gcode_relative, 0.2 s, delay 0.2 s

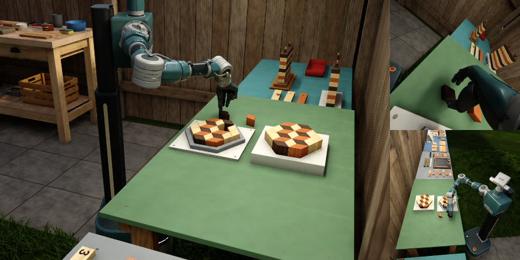R 431 -199 62, 0 1 -100, 38 93 1, 43, tips 15 18 124, 24 76 125, 7 76 125, -10 40 66, -21 39 59. Base. Camera 298 -1746 650, 1 91 -41, 100 0 1

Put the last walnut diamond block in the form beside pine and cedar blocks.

G91 G1 X0.0 Y-0.1 Z-12.0 A0.0 B0.0 C0.0 S43.6
